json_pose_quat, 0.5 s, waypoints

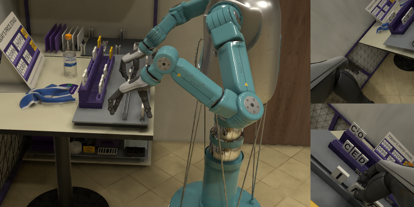R 460 -63 856, 5 1 -100, 98 20 5, 6, tips 15 35 125, 25 55 126, 6 57 125. L 304 464 974, 0 0 -100, -100 0 0, 96, tips 15 12 123, 21 -106 124, 4 -106 125. Base. Camera 1 1589 1599, 18 -87 -45, -97 -22 4
{"right": {"position": [0.460, -0.063, 0.856], "rotation": [0.014, 0.630, 0.776, 0.020], "gripper": 0.006, "thumb": [0.015, 0.035, 0.125], "index": [0.025, 0.055, 0.126], "middle": [0.006, 0.057, 0.125]}, "left": {"position": [0.304, 0.464, 0.974], "rotation": [0.000, -0.707, 0.707, 0.000], "gripper": 0.096, "thumb": [0.015, 0.012, 0.123], "index": [0.021, -0.106, 0.124], "middle": [0.004, -0.106, 0.125]}, "base": [0.000, 0.000, 0.000]}

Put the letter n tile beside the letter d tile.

{"right": {"position": [0.480, -0.055, 0.895], "gripper": 0.000, "thumb": [0.016, 0.047, 0.121], "index": [0.023, 0.048, 0.124], "middle": [0.006, 0.052, 0.123]}, "left": {"position": [0.305, 0.464, 0.974]}}
